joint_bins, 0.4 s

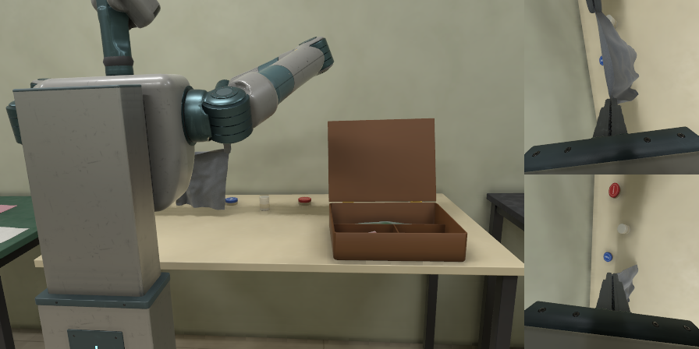R joints 113 31 -114 114 -110 60 0, 675 -99 285, 53 12 -84, -85 3 -53, 2. L joints 100 34 -98 114 -116 74 -5, 675 105 273, 53 -10 -84, -85 -2 -53, 2. Torso joints 749. Base. Camera -830 -437 535, 96 13 -23, 13 -99 -4

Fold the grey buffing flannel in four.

128 128 128 128 128 128 128 6 128 127 128 128 128 128 128 6 128 128 128 128
